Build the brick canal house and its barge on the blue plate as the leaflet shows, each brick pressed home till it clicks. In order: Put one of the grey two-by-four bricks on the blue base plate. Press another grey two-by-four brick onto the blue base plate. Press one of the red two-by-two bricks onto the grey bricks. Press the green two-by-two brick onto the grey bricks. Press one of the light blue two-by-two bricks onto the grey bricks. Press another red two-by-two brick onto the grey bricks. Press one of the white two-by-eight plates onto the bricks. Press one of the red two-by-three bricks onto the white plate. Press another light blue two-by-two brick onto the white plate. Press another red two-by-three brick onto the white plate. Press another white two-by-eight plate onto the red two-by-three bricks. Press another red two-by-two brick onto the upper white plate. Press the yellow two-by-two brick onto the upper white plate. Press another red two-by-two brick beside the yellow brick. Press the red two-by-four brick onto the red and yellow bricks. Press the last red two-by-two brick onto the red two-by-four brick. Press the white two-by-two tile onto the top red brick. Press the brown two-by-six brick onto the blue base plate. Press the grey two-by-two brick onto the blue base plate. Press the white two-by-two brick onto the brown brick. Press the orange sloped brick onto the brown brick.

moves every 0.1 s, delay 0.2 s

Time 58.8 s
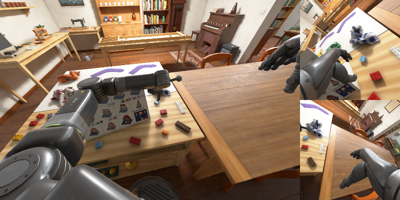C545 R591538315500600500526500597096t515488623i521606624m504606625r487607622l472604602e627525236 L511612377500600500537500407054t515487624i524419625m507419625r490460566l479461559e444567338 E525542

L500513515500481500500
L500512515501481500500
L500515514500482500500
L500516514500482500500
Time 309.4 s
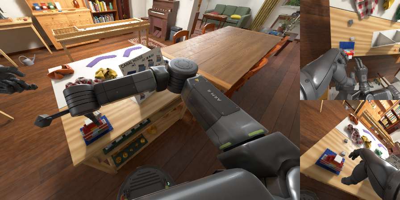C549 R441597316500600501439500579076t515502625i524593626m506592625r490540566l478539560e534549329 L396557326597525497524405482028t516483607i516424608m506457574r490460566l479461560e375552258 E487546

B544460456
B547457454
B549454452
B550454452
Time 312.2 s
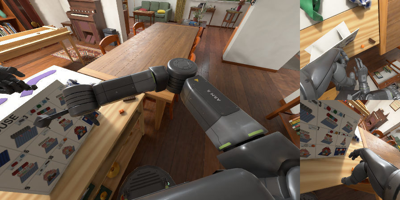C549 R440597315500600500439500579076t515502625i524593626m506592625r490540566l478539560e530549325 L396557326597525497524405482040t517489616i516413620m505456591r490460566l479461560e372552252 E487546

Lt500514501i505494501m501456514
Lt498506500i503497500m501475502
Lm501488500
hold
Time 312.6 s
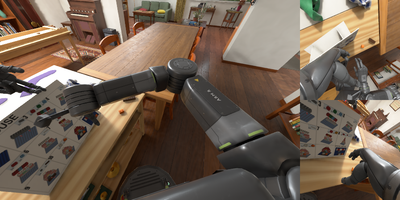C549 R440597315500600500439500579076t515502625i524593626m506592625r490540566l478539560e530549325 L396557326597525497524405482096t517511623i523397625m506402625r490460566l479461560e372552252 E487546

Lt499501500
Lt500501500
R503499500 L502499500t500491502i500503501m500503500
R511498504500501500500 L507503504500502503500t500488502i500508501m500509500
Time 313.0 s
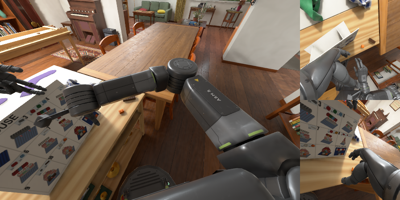C549 R440597315500600500439500579076t515502625i524593626m506592625r490540566l478539560e530549325 L396557326597525497524405482096t515513623i524394624m507394625r490460566l479461560e372552252 E487546

R522497509500502500500 L513508509500505506500t500486501i500511501m500512500e504496510
R535495516500503500500 L521514516501509510500i500511500m500512500e507493516
R545494521500504500500 L525518520502511513500i500510500m500512500
R549494523500504500500 L529520522502512514500i500511499m500512500
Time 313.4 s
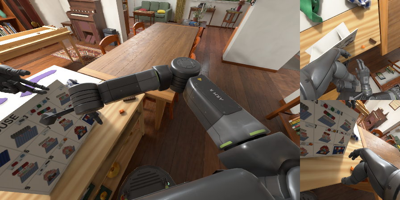C549 R446597318500600500441500580076t515502625i524593626m506592625r490540566l478539560e538548328 L399560329595531492529406481081t515500625i524405626m507404625r490460566l479461560e374551257 E487546

R550494523500504500500 L529522522503512515500t500498498i500509500m500505500
R550494522500504500500 L528522522504511515500t500492499i500504500m500505500
R550494522500505500500 L528522521504511514500t500495500i500502500
R550494523500505499500 L529522521505512514500t501481499i499510499m500512498r500499498l500500498
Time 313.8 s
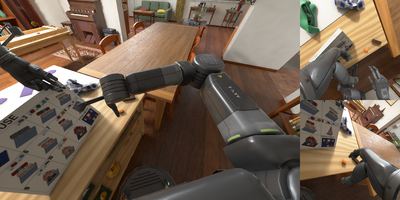C549 R466594328500600500446500584076t515502625i524593626m506592625r490540566l478539560e560547330 L409570338584550478543415471064t515495624i524417625m506415625r490460566l479461560e380551267 E487546

R550494523500504499500 L529523522506512514500t500497500i500501500m500501500r500499500l501500500
R550494523500504500500 L529522522506512513500t500489499i500504500m500504500r500500499l500500499
R551494523500505500500 L529523522507512513500t499506500i500495500m500495501r500500501l500500501
R550494523500505500500 L529523521507511513500i500497500e519500519
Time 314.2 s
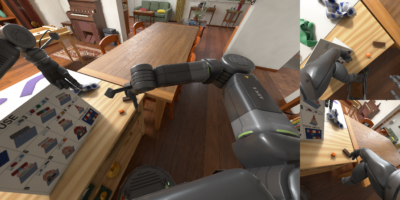C549 R490592339500600500452500588076t515502625i524593626m506592625r490540566l478539560e581547326 L422583348565569468553429454046t516483624i523422625m507422625r490459565l479461559e387552277 E487546

R549495523500504500500 L529522521508511512500r500500501
R546495521500504500500 L529521521509512512500
R541495519500504499500 L529524520509512512500
R531496514500503499500 L528523520510512511500
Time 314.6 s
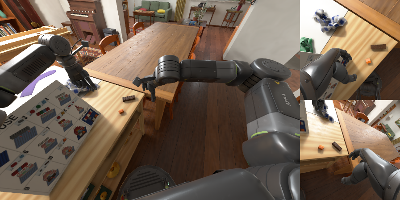C549 R508591348499600500457500590076t515502625i524593626m506592625r490540566l478539560e600547317 L432592357547581466556443440054t515487624i523419625m507419625r490460566l479461559e395553285 E487546

R521496510 L528524520510512511500
R510498504500501500500 L527523520511511510500
L527524520511511510500
R500499499 L526523519511512509500
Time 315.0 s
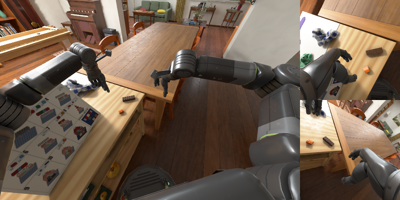C549 R520589353500600500461500592076t515502625i524593626m506592625r490540566l478539560e607547312 L443603366527592472551461423054t515488624i523419625m507419625r490460566l479461559e404556292 E487546

L527524519512512509500
L527525519513512508500
L527528519513512507500
L523531516512510506500
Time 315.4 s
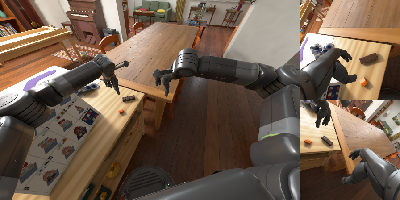C549 R520589354500600500461500592076t515502625i524593626m506592625r490540566l478539560e607547312 L455615376508599486539484409054t515488624i523419625m507419625r490460566l479461559e413561296 E487546

L519531513510508505500
L512526508506505503500
L504518503503502501500
L499510500
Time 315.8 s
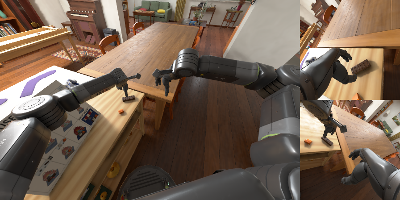C549 R520589354500600500461500592076t515502625i524593626m506592625r490540566l478539560e607547312 L463627382500600498528498404054t515488624i523419625m507419625r490460566l479461559e421569297 E487546

L499505498
hold
hold
L499499499
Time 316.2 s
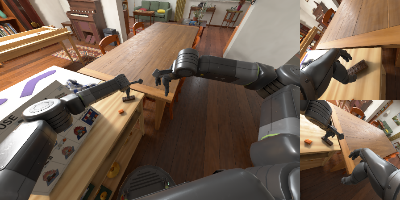C549 R520589354500600500461500592076t515502625i524593626m506592625r490540566l478539560e607547312 L464631383500600500527500404054t515488624i523419625m507419625r490460566l479461559e421571297 E487546

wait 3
R498499498 L498499499
hold
hold
R499498499
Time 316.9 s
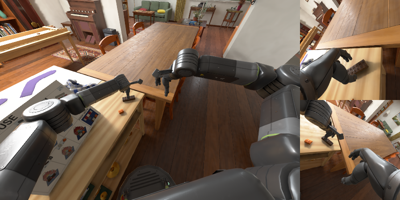C549 R520589353500600500461500592076t515502625i524593626m506592625r490540566l478539560e607547312 L463632383500600500527500404054t515488624i523419625m507419625r490460566l479461559e421571297 E487546

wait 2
R499499499 L499506499t500494500i500505500m500505500
L500513499500499500500
L500516498t500494500i500505500m500505500
L500514499t500496500i500505500m500505500e504505500
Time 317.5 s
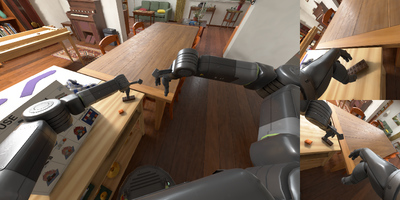C549 R520589354500600500461500592076t515502625i524593626m506592625r490540566l478539560e606547312 L463633383500600500527500404049t515485624i523421625m507421625r490460566l479461559e422572297 E487546

L499509499t500497500i500505500m500505500e503502500
L499505499t500497500i500505500m500505500
Lt500497500i500505500m500505500
Lt500496500i500505500m500505500
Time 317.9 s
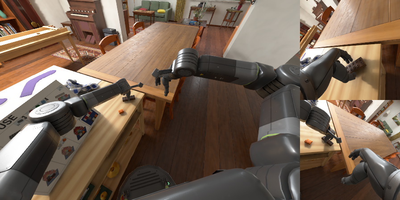C549 R520589354500600500461500592076t515502625i524593626m506592625r490540566l478539560e606547312 L463639383500600500528500404037t515480624i523428625m506427625r490460566l479461559e423574297 E487546

L500499499i500505500m500505500
Lt500496500i500505500m500505500
Lt500495499i500502499m500503499
Lt502480495i499508498m499508497r500500498l500500498
